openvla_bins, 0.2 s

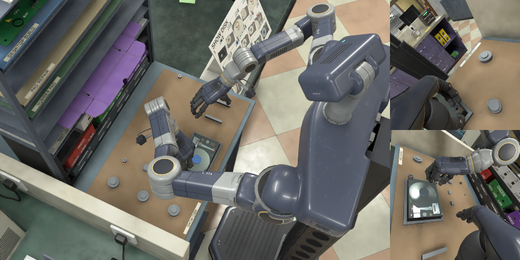R 63 -76 1613, -3 48 87, -91 35 -22, 96, tips 15 -18 120, 21 111 122, 4 112 122, -12 113 119, -28 108 99. L -54 114 1567, -2 49 87, -72 -61 32, 22, tips 15 -28 125, 24 -66 126, 6 -65 125, -10 -41 64, -22 -40 57. Base. Camera 2359, 3 -48 -88

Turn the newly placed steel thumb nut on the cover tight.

128 128 128 128 128 128 255 128 128 128 128 128 128 128 128 128 128 128 128 128 128 128 127 128 128 130 104 87 60 128 128 128 128 128 128 128 128 128 128 128 129 128 128 128 128 128 128
